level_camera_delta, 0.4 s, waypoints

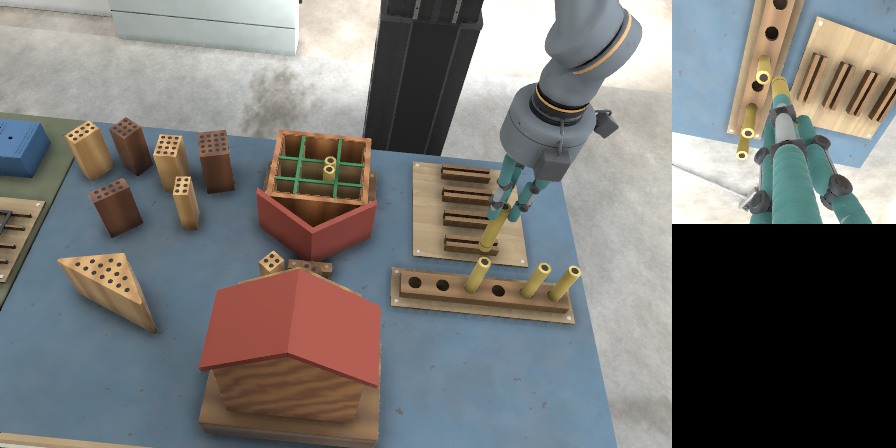R 290 632 489, 0 100 -1, -82 0 57, 20. Base. Camera 1666, 5 81 58, 100 -6 0

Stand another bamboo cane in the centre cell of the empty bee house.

R356500582501500500490 B500500500
